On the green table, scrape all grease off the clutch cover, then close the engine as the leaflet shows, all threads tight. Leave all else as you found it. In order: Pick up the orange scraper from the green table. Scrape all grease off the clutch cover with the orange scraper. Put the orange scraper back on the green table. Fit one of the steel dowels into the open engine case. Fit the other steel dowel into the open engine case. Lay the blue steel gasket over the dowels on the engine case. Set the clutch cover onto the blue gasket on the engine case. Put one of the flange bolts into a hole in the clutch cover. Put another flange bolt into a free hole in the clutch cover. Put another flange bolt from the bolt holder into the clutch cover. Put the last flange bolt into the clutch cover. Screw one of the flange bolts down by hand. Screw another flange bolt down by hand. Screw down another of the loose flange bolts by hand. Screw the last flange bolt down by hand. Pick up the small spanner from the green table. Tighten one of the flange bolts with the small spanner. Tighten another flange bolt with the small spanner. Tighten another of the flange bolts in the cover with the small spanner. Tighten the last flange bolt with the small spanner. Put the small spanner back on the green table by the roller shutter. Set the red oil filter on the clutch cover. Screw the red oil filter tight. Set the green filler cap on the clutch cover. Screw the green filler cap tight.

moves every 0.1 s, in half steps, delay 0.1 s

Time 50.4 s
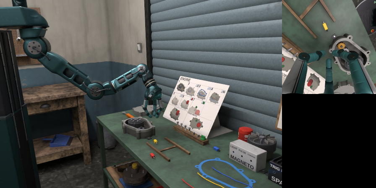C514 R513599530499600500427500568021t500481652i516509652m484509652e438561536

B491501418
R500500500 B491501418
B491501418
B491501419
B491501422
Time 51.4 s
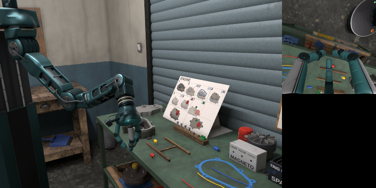C514 R482599446500600500476500597021t500481652i516509652m484509652e422561491

B496501458
B497500466
B497500474
R502500502 B498500483
R502500504 B499500492
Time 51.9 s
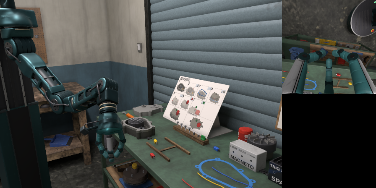C514 R469599430500600500489500599021t500481652i516509652m484509652e414561481

B505500498
B515500500
B527500500
B539500498
B549500498
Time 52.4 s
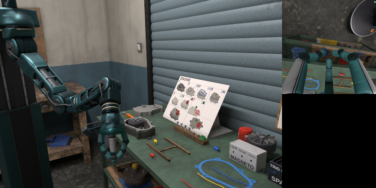C514 R476598424500600500490500599021t500481652i516509652m484509652e422561474

B557500498
B562500498
B565500498
B565500499
B563500499
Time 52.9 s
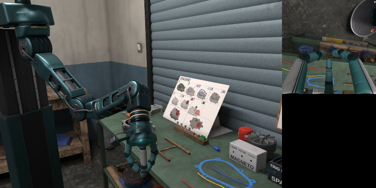C514 R500598405500600500490500599021t500481652i516509652m484509652e442561458

B558500499
B551500500
B542500500
B532500500
B519500500
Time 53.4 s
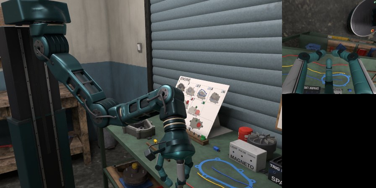C514 R522599387499600500490500600021t500481652i516509652m484509652e465561440

B507500501
B501500506
B500500515
B501500524
R504502500 B502500533
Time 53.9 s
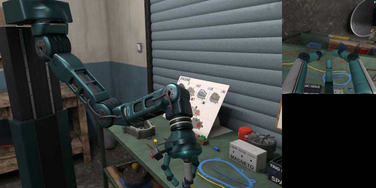C514 R526598389500600500487500599021t500481652i516509652m484509652e471561439

R506502500 B502500540
B503500548
B503500554
R498498502 B503500561
R500500502 B503500567
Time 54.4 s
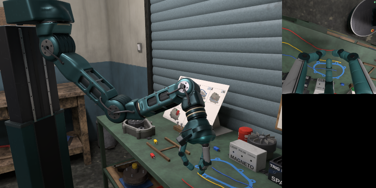C514 R542598410500600500471500596021t500481652i516509652m484509652e478561448

B504500572
B505500576
B505500579
R500500502 B504500581
B504500582
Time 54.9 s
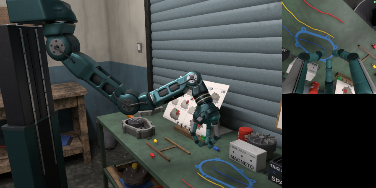C514 R559599451499600500446500584021t500481652i516509652m484509652e486561469

B505500583
B505500583
B505500581
B504500578
B504500575
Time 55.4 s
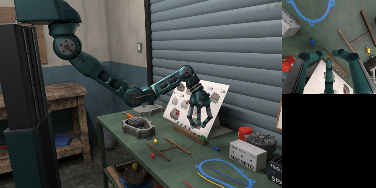C514 R563599500500600500423500563021t500481652i516509652m484509652e488561495

B504500571
B504500566
B503500560
R502500498 B503500552
B503500545
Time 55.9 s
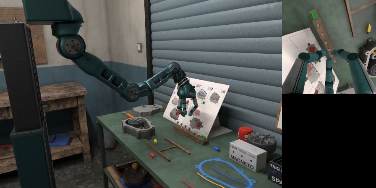C514 R555599538500600499409500542021t500481652i516509652m484509652e484561516

B502500537
R500500498 B502500530
B501500521
B501500512
R502500496
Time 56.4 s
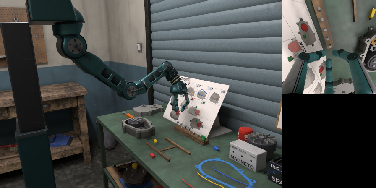C514 R549599555500600499405500532021t500481652i516509652m484509652e480561526

hold
hold
hold
hold
R507498488500504500500
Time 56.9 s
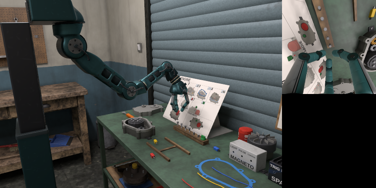C514 R549599555500600500405500531021t500481652i516509652m484509652e480561526

R517496471500508500500
R528502449500514500500
R536514426500518500500
R542522412498520500500
R540528408498520500500
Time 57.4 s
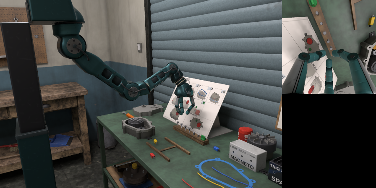C514 R555600542500600500409500542021t500481652i516509652m484509652e483561522

R534536414500518498500
R526544425500514498500
R518544451500508498500
R509538478502504500500
R502522494
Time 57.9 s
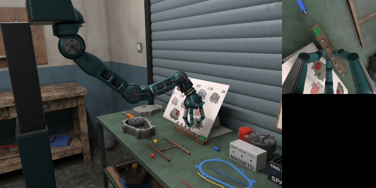C514 R563610523500600500415500553021t500481652i516509652m484509652e486562512

R500506500
hold
hold
hold
R504520502
R506540504500502498500
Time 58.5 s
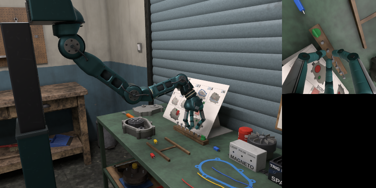C514 R563612523500600500415500553021t500481652i516509652m484509652e486562511

R504538504
R502526502
R500514500
hold
hold
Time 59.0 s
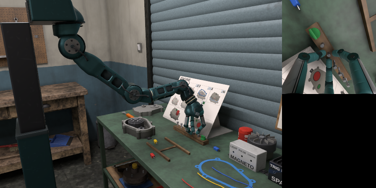C514 R564620524500600500416500554021t500481652i516509652m484509652e486562512

hold
Rt500505500i497498500m504498500
hold
Rt500505500i496498500m504498500
Rt500505500i496498500m504497500
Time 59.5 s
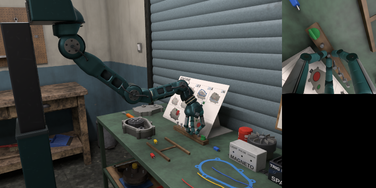C514 R564620524501600500416500554014t500485652i514508652m487508652e486562512

Rt500505500i496498500m504498500
Rt500505500i496498500m504497500
Rt500500499i501500500
R500500500t500504498i496498498m505497497
Rt500507496i492495495m508495494
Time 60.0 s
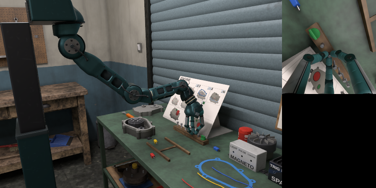C514 R564620524501600500416500554008t500488653i512507653m490506653e486562512

Rt500506497m507496496
Rt500504498i494496497m505497497
Rt500504498
R500490500
R500474500
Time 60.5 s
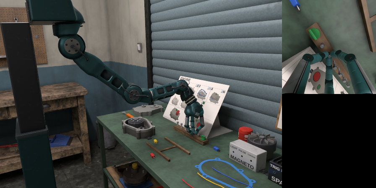C514 R564620524501600500416500554006t500489652i511506652m491505652e486562512

R492452502498498498500
R478432509496494492500t500505498
R457430518496490490500i493496496m506497496
R431442527498488492500t500506497i493495496m507496496
R415460532498486496500i492495496
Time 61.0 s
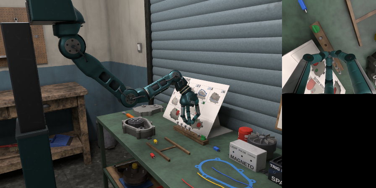C514 R557605526507600498413507550006t500490652i511506652m491505652e481567512

R408476535498484500500
R406488535498482504500
R404494535498480506500
R404496535500478506500
R404498535500478506500
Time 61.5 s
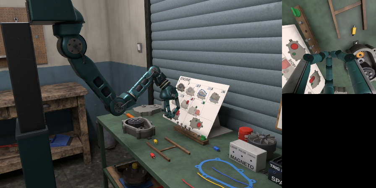C514 R533600536507600498407507535005t500490652i511506652m491505652e465577514

R401500533500476508500
R401502531500474508500
R401504531500472506500
R399504529500470506500
R401504527502468506500
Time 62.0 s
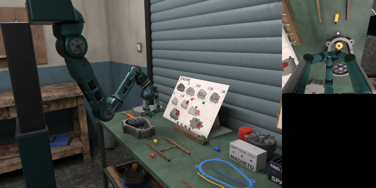C514 R506600544503600500401503512005t500490652i511506652m491505652e450583512

R403506525502466504500
R405508521500466504500
R411510518500466504500
R419514514500464504500
R426520510498464502500
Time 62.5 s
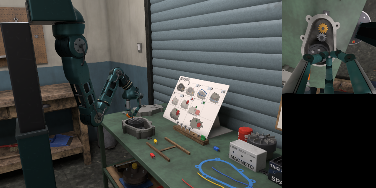C514 R481602550501600501402501481005t500490652i511506652m491505652e437587506

R444526505498472502500i492494495
R468532504500484502500
R488528503
R498514500
hold
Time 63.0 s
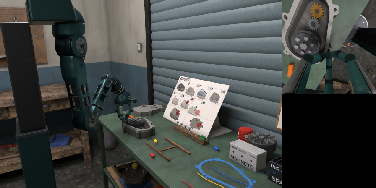C514 R471608552500600500407500464005t500490652i510506652m491505652e430589498

hold
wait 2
R500506502
R502512504
R502514502
R500512500
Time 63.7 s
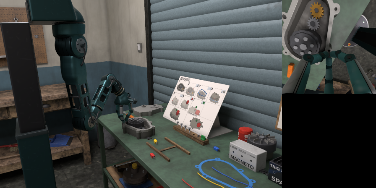C514 R471610552499600500407499464005t500490652i510506652m491505652e430589497

R498508500
R500504500
R502506500
R500508500
R500506500
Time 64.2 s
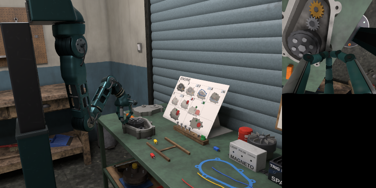C514 R471612552500600500407500464005t500490652i510506652m491505652e429589496

R500506500
R500510500
R500512500
Ri492494496
Ri492494496
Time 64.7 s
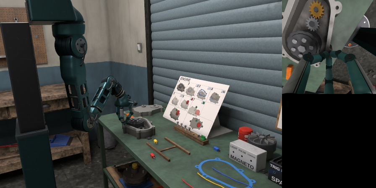C514 R471612552500600500407500464005t500490652i511506652m491505652e429589496

Ri492494496m507497497
Ri492494495m506497497
Ri492494495m506497497
R500500500i492494495
R500494500i492494495m507497497
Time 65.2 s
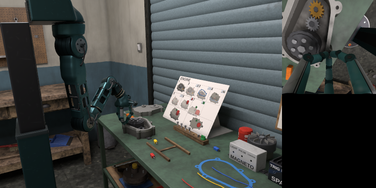C514 R471612552500600500407500464005t500490652i511506652m491505652e429589495

R500488500i492494495m507497497
R500482500i492494495
R500484500i492494495
R500490500
hold
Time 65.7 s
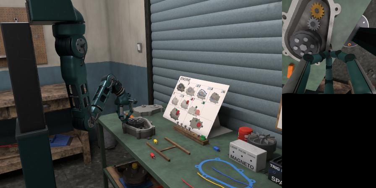C514 R471609552500600500407500464005t500490652i511506652m490506652e430589497

hold
hold
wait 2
R500506502
R500512502
R500514502
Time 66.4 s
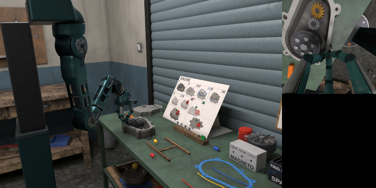C514 R471610552500600500407499464005t500490652i511506652m490506652e430589497

R500512500
R500508500
R500504500
R500504500
R500506500
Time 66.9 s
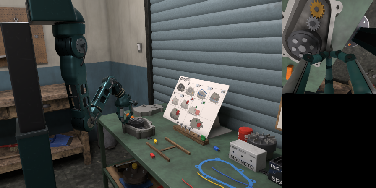C514 R471612552500600500407500464005t500490652i511506652m490506652e429589496

hold
R500504498
R500506498
R500508500
R500508500
Ri492494496m508497496
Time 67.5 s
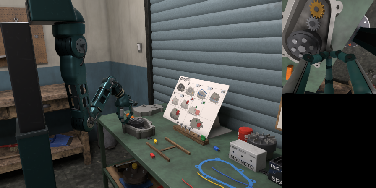C514 R471612552500600500407500464005t500490652i510506651m491505652e429589496

hold
hold
R500500500
R500492500
R500486500
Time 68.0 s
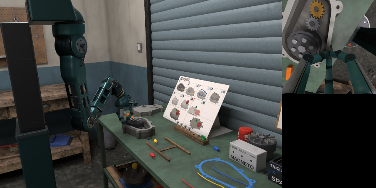C514 R471612552500600500407500464005t500490652i511506652m491505652e429589496

R500482500
R500486500
R500492500
R502496500
Ri492494495m508497496
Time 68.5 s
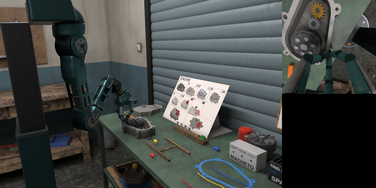C514 R471609552500600500407500464005t500490652i510506652m491505652e430589498

R500498500i492494495m508497496
Ri492494495m508497496
Ri492494495m508497496
Ri492494495m508497496
Ri492494495m508497496
Rm508497496
R500502500m508497496
R500508498m508497496
